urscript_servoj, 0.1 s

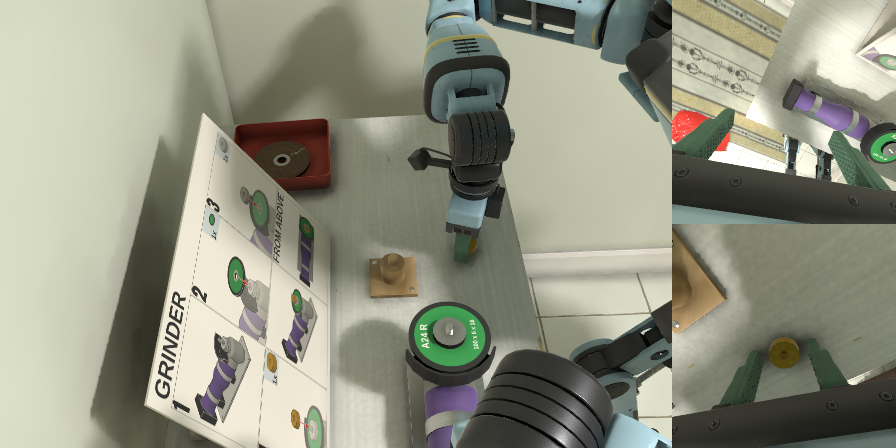R joints 119 54 -100 135 -100 83 -67, 372 -210 20, 1 0 -100, -53 -84 0, 52. L joints 141 45 -88 88 104 -106 46, 545 273 255, 0 0 -100, 0 -100 0, 110. Torso joints 337. Base. Camera 668 417 840, -10 -66 -75, -97 23 -7
servoj([2.0770, 0.9482, -1.7403, 2.3487, -1.7495, 1.4441, -1.1620]) # right
rq_move(134) # right
servoj([2.4601, 0.7780, -1.5364, 1.5421, 1.8073, -1.8423, 0.8024]) # left
rq_move(0) # left
set_torso([0.337])
set_base([0.000, 0.000, 0.0000])

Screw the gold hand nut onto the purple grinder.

servoj([2.0781, 0.9446, -1.7626, 2.3437, -1.7631, 1.4285, -1.1695]) # right
set_base([0.000, 0.000, -0.0003])
